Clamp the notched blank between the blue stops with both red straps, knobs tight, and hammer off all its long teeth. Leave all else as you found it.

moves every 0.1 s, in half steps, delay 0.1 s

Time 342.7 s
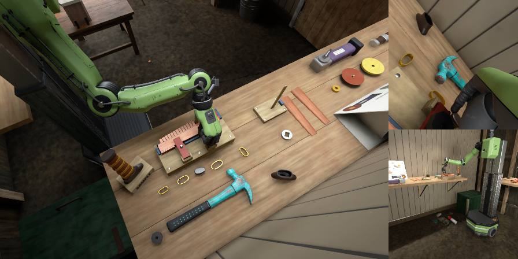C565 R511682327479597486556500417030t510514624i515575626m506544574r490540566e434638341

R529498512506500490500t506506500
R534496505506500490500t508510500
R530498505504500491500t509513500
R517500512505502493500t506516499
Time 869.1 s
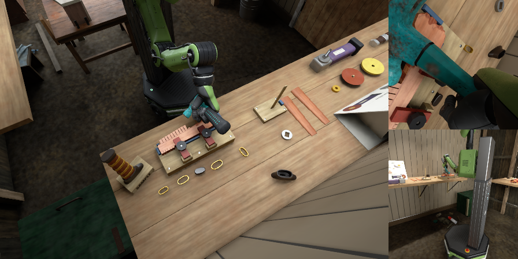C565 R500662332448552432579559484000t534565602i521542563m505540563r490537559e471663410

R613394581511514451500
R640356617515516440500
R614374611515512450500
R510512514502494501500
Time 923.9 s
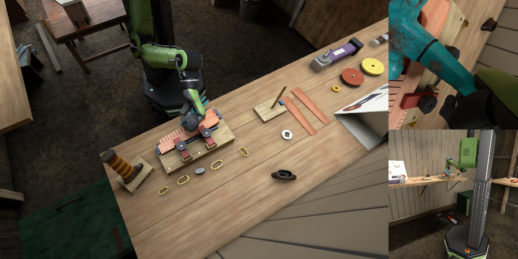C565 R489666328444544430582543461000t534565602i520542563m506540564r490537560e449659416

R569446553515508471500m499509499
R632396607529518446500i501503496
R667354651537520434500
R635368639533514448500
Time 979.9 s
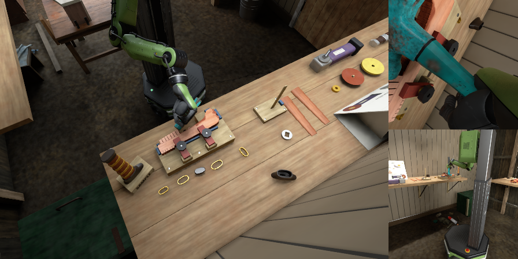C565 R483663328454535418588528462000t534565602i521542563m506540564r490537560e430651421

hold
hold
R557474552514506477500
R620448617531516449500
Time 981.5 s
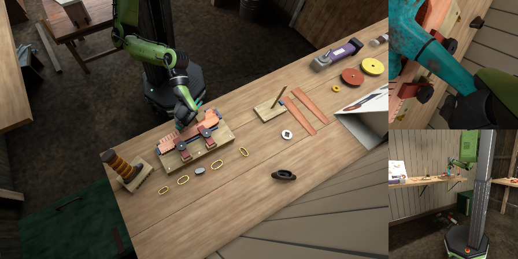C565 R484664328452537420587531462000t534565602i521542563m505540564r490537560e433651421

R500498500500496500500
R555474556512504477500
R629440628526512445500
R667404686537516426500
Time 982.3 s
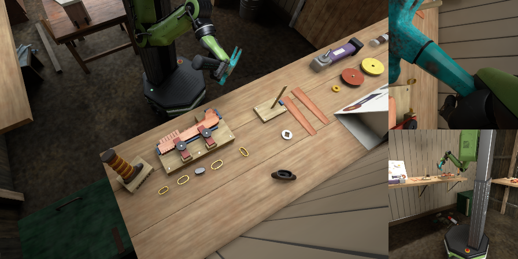C565 R510649358467565432591502458000t534565602i521541563m505539563r490537558e452656427

R283612295461472593500e347452471
R344568380475478565500e397466486
R509496518503500499500e506510502
R490484486496498501500m500509498
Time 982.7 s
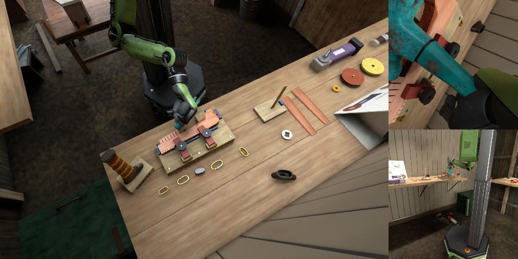C565 R484664330454534418588532464000t534565602i521542563m505540564r490537560e430650422

hold
hold
hold
Rr499506489
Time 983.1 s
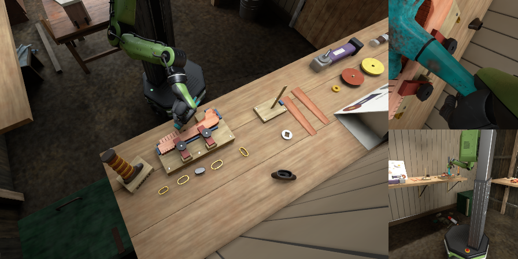C565 R483662329454534418588530463000t534565602i521542563m505540564r490537560e430650421

R521488519505500491500
R590460584520510458500
R651426650535518430500
R673394693545520418500
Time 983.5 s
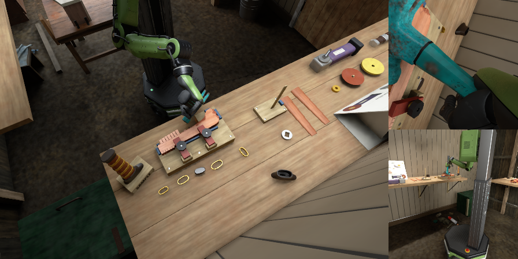C565 R498656344460554426591511459000t534565602i521542563m505540563r490537558e440654424

R618418643535514444500r500506491e614518524
R492510480499498508500e500504494
R376604338472482567500e397490473
R301624290462474591500e349462472
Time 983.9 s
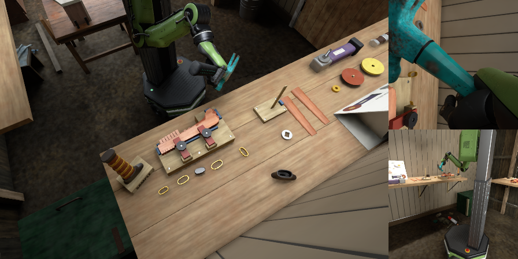C565 R501655346460556427590511459000t534565602i521541563m505539563r490537558e443654424

R283608320465472589500r499506492e358452479
R408538439485486539500e439484493
R504492506501498498500r499504487
Rr499506491e483488494
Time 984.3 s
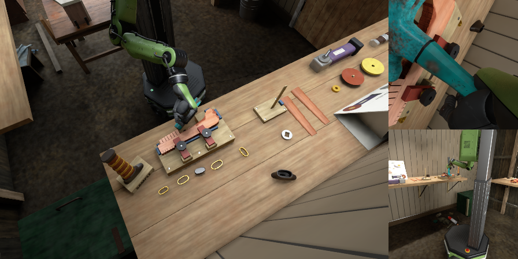C565 R484664330454535419588530463000t534565602i521542563m505540564r490537560e431650422

R489494488e493502496
Re495516496
Re491512495
R488500492501498504500r499506490
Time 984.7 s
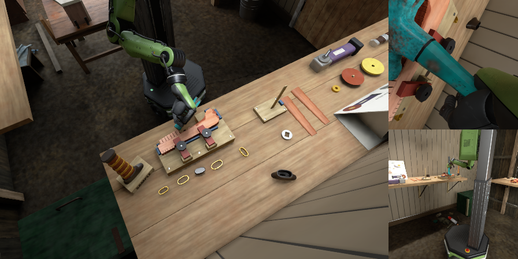C565 R483662328455536418589528463000t534565602i521542563m505540564r490537560e430647422

hold
R490500497501498503500
R546482540512506483500
R618454603529516455500
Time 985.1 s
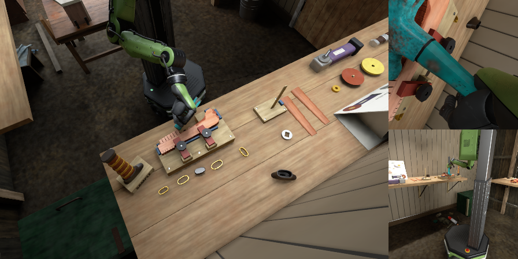C565 R483663329454538419588528463000t534565602i521542563m505540564r490537560e430647422

R667416659542522434500
R669396685549520434500
R573450578524506478500m500510499
R440548411487486540500
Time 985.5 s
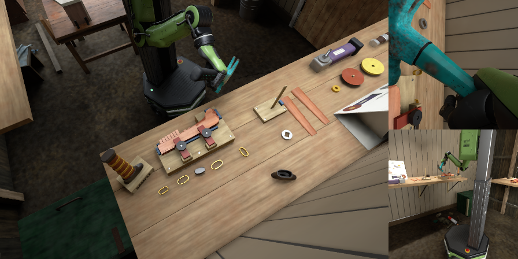C565 R513648359466571438589504455000t534565602i521541563m505540563r490537558e455652426

R330618306465472581500r500506491
R277622299462466591500
R323578367473472571500
R494502504500496506500r499506491
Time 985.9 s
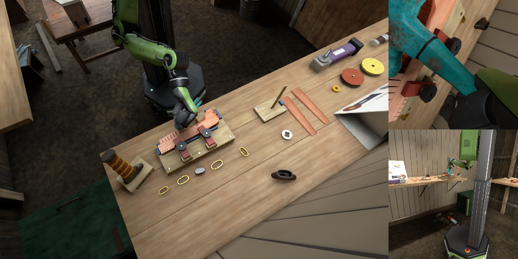C565 R484665328451539422586536464000t534565602i521542563m506540564r491537560e436648422

R490486486496498501500i499504496r499506490
R488490486
R489492490
hold
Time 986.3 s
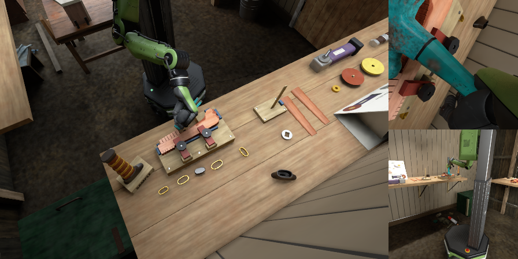C565 R484663327451538422586534462000t534565602i520542563m506540564r490537560e435647421

hold
R567472560514508471500
R638440631531520437500r499506489
R670406681540526421500i500504496
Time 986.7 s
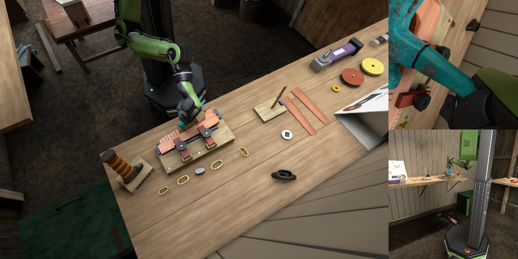C565 R496659339455554429589519458000t534565602i520542564m506540563r490537558e442650423

R641406669540522433500
R528478530510502489500r499506492e526502504
R401568369475482551500e426490476
R311622298464470585500e369482468
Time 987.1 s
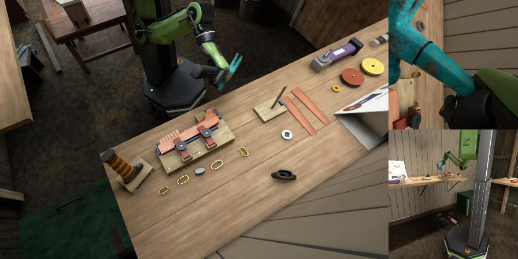C565 R508651353461567436589508454000t534565602i520541564m506540563r490537558e453651426

R279608308465466589500e363462474
R358558399479476558500e415476489
R518496529507502498500r499504487e510514503
R496496486500500494500i500504495r499504487e490496499 B500500499
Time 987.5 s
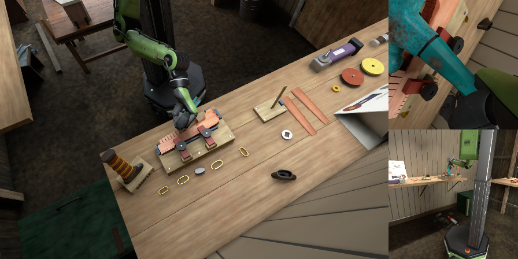C565 R483666328450536422585539464000t534565602i520542564m506540564r490538562e436646421

Rm499509499r499505491e479486493
R465496478
R481494500
hold
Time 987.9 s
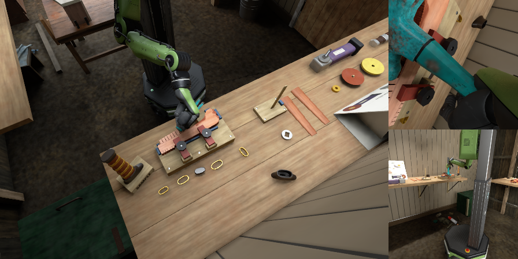C565 R485664326451539422586533462000t534565602i520542563m505540563r490537560e437646421

R487496489498496506500r500506489e487510496
R501480503500498500500i501504496e497510495
R522458518498498493500e504506495
R541432535499500485500m499510500e514502496
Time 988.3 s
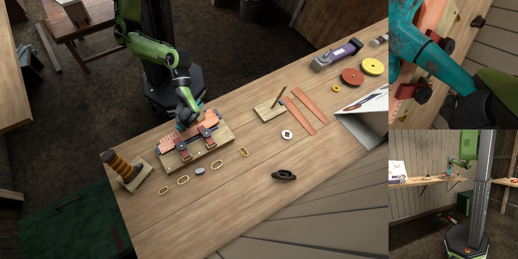C565 R486660327451540422587531461000t534565602i521542563m505539563r490537558e437646420

R556422554502502480500e528506497
R564414563506504475500e541504497
R560416566507506473500i499504495r499506491e546504496
R552418567509506473500e547502497
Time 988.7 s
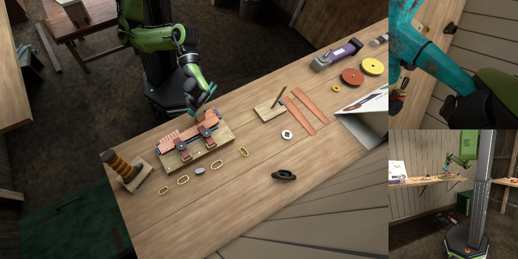C565 R496646337455546423589519459000t534565602i521542563m505539563r490537558e441646420

R540428564508504477500e543502497
R529440552506504481500i500505496e535500497
R518464535507502485500r499506492e526502498
R511482518m500511501e515502499
